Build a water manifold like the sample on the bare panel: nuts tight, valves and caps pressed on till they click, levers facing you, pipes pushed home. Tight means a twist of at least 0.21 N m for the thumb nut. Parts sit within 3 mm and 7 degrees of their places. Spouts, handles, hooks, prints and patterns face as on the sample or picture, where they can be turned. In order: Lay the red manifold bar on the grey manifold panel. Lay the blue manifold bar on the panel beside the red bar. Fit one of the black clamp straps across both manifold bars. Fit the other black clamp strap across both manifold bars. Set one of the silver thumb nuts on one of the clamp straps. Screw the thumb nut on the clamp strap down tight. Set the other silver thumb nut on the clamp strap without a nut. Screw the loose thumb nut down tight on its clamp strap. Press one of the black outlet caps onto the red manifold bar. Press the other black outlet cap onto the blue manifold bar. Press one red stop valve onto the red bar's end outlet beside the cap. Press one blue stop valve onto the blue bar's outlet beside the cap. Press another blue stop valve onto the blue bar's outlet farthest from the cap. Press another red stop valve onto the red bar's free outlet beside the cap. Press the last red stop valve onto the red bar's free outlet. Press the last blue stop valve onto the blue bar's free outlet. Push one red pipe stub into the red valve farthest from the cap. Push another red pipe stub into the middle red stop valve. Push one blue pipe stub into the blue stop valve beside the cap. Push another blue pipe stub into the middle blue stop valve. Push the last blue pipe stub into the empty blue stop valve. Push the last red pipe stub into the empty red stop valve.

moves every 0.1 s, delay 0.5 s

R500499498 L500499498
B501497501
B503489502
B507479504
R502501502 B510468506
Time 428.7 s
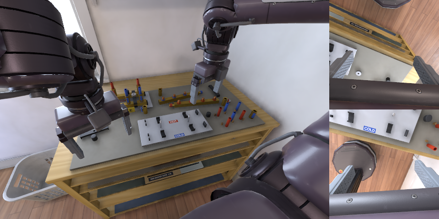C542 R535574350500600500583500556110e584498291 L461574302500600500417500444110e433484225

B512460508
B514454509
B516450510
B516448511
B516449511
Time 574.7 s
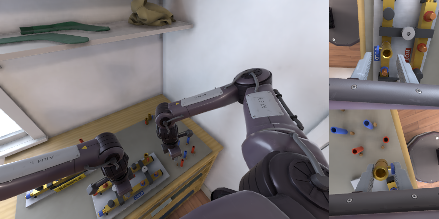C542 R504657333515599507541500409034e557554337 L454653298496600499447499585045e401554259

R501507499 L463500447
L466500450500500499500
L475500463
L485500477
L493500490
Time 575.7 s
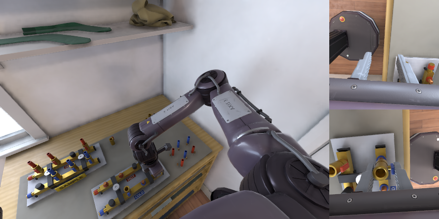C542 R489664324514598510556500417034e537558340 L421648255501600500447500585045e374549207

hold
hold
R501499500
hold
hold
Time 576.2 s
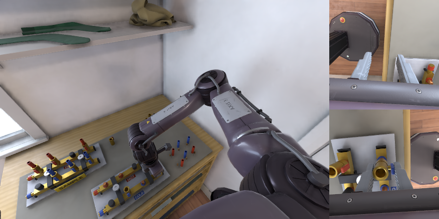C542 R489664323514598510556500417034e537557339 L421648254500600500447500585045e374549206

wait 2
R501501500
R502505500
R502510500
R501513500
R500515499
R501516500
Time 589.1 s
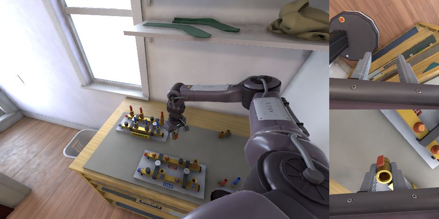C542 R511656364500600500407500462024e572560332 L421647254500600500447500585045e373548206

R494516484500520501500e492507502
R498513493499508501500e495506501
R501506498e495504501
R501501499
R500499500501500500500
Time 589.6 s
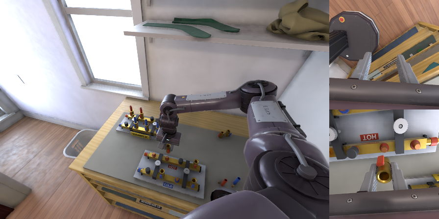C542 R502661345500600500410500544024e570564333 L421647254500600500447500585045e373548206

hold
hold
hold
hold
hold
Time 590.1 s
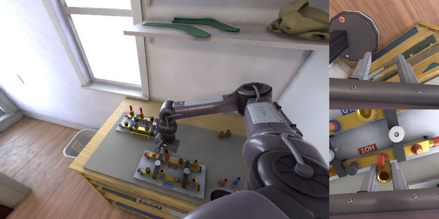C542 R502664345500600500412500547024e569565333 L421647254500600500447500585045e373548206

R501499500
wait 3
R501499499
R501500499
R501505499
R501510499500499500500
R500513499
R500514499
R501515498
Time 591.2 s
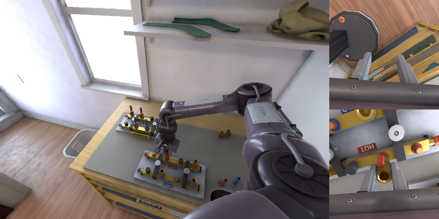C542 R502664345500600500412500547024e569565333 L421647254500600500447500585045e373548206

R500514499
R501513499
R501515499
R501516499
R501515499
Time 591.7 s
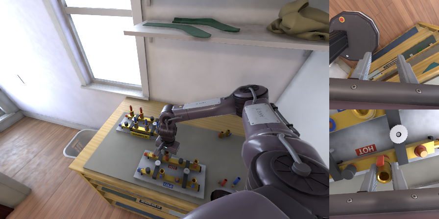C542 R502671345500600500411500546024e567568333 L421647254500600500447500585045e373548206

R501510499
R501505499
R501500499
R501495499
R501494499
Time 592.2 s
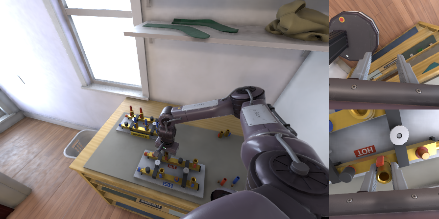C542 R502672347500600501411500546023e566568335 L420648256500600501447500585045e373549208

hold
hold
hold
R500496499
R500499499500500500512
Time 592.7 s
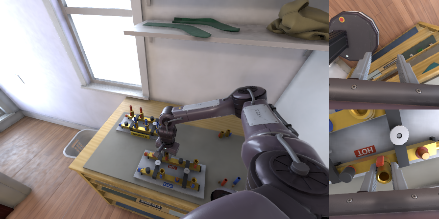C542 R502671345500600500411500546023e567568333 L421647254500600500447500585045e373548206

hold
hold
hold
hold
hold
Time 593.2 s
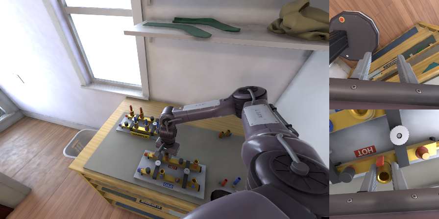C542 R502671345500600500411500546023e567568333 L421647254500600500447500585045e373548206

R501499499
R501493499
R501485499
R502471500500501500500
R507460502500502500500
R523460510500505500500
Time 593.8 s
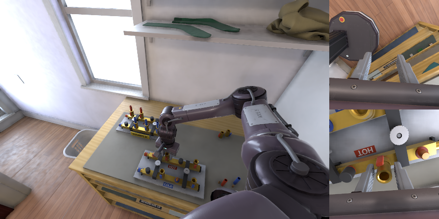C542 R502671345500600500411500546035e567568333 L421647254500600500447500585045e373548206

R540469517499509500504
R551483522499511500500
R555494526500513500500
R557499527500513500500
R556501526500513500500
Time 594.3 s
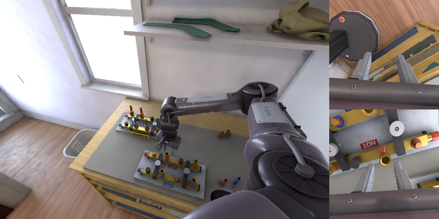C542 R507655347500600501413500550035e575562331 L421647254500600500447500585045e374548206

R556504526500513499500
R556508526500513499500
R556515525501513500500
R556520525501513500500
R556522526500513500500
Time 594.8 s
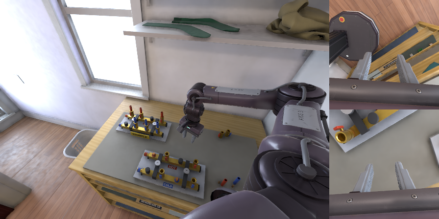C542 R537651361499600500428500569039e592558319 L421647255500600500447500585045e373548206

R556522526500513500500e491504510
R555522525501513499500e486505514
R551519525501512499500e480510516
R536514517501509500500
R521508509501505500500
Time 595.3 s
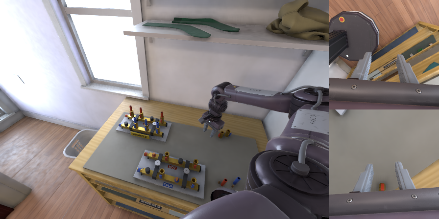C542 R571662378499600499449501586039e595558316 L421647255500600500447500585045e373548206

R509502503501502499500
hold
R499499498
hold
hold
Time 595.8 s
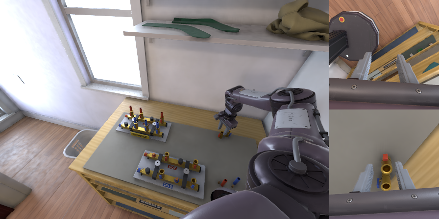C542 R592671387500600500464500593039e588563322 L420648254500600500447500585045e373549206

hold
R499499498
hold
hold
hold
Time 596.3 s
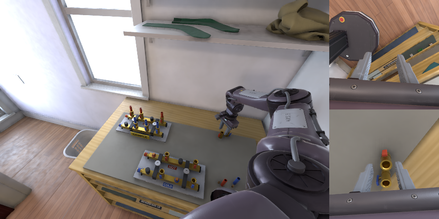C542 R592671387500600500465500593039e588563322 L420648254500600500447500585045e373549206

R501503500500505500500
R502508502500510500500
R501518502500509500500
R501525500500505500500
R501521499500502500500
R500512498500501500460
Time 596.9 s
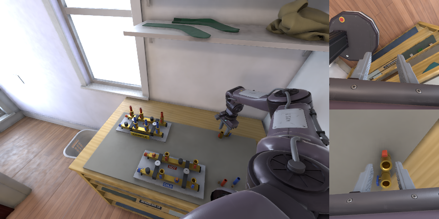C542 R593671388500600500467500595039e587564322 L420648254500600500447500585045e373549206

R500505498
hold
hold
hold
hold
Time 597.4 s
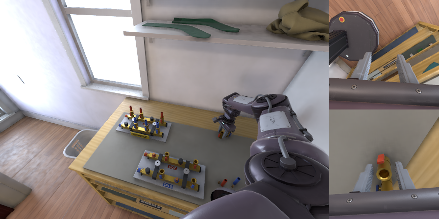C542 R593682388500600499477501597039e581571325 L421648254500600500447500585045e373549206

R498497498
R495492497501499500500
R488484494501497500500
R473471488500494500500
R456459483500490500500
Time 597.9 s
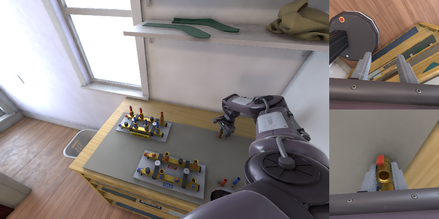C542 R593682388500600499477501597024e580572326 L421648254500600500447500585045e373549206

R446452479500488500500
R442452477499488500500
R440461477499487500500
R440473478499487500500
R440485478499487501500
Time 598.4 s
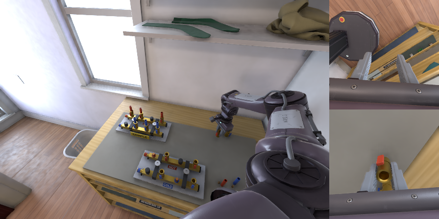C542 R578668383500600501465500594024e590562320 L420647254500600500447500585045e373549206

R441494477500487501500
R441499477500487500500
R441499477500487500500
R441499477500487500500e469504521
R441499477500487501500
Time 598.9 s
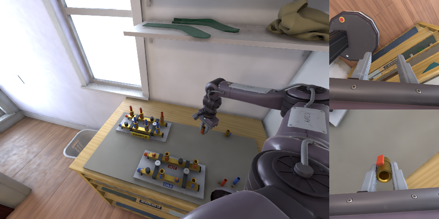C542 R549653373500600500446500584024e592558319 L421648255500600500447500585045e373549206

R441498478500487501500
R442499477499487500500e457504519
R442501477500487500500e449498519
R445504479500488500500e449497515
R459514484500491500500e458503509
